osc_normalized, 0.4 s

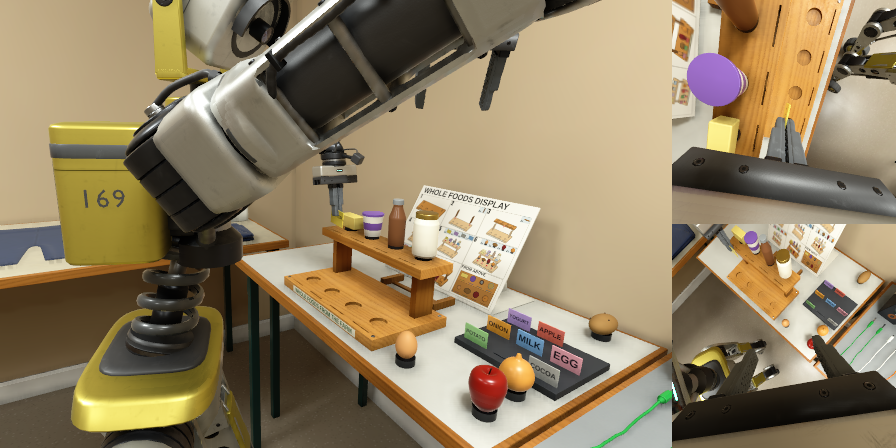R 363 -51 498, 13 48 -86, 97 -26 0, 76. L 322 468 233, 6 -15 -99, -94 -35 0, 1. Base. Camera 88 -593 462, 21 95 -24, 98 -21 3

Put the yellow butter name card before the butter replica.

[0.000, 0.000, 0.000, 0.000, 0.000, 0.000, -0.39, 0.022, 0.438, -0.060, 0.006, 0.010, 0.000, 1.00, 0.000, 0.000, 0.000]
